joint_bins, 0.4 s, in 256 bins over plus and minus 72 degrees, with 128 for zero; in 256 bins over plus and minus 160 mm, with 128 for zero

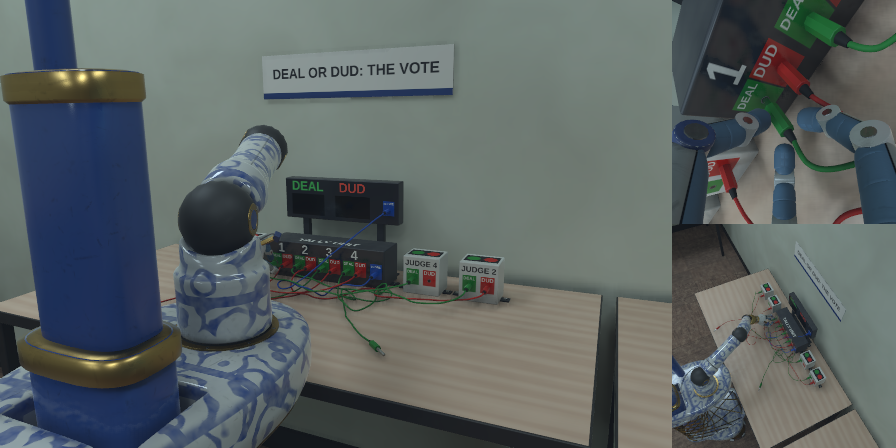R joints -18 72 34 77 55 -51 122, 696 336 46, 82 0 -57, -57 -1 -82, 26, tips 0 -20 147, 19 10 147, -19 11 147. Torso joints 506. Base. Camera -576 -498 489, 88 43 -21, 43 -90 -2

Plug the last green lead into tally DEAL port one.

119 137 119 133 100 100 159 22 128 134 126 118 121 124 137 122 124 128 128 128 128
